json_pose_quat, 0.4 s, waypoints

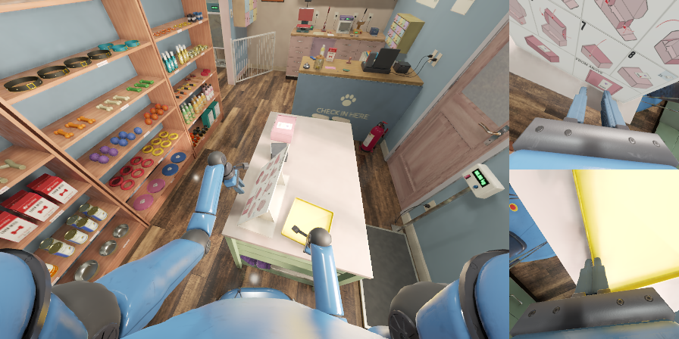R 347 -255 880, 14 -8 -99, 88 -44 16, 4. L 580 68 1026, 0 -39 -92, -100 1 0, 28. Base. Head 0 50. Camera 106 0 1738, 64 0 -77, 0 -100 0
{"right": {"position": [0.347, -0.255, 0.880], "rotation": [0.071, 0.849, 0.523, 0.041], "gripper": 0.004}, "left": {"position": [0.580, 0.068, 1.026], "rotation": [0.140, 0.689, -0.697, 0.140], "gripper": 0.028}, "base": [0.000, 0.000, 0.000], "head": [0.002, 0.872]}

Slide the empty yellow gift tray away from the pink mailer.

{"right": {"position": [0.340, -0.253, 0.880], "rotation": [0.065, 0.849, 0.523, 0.039], "gripper": 0.024}, "left": {"position": [0.581, 0.068, 1.026]}, "head": [0.003, 0.872]}
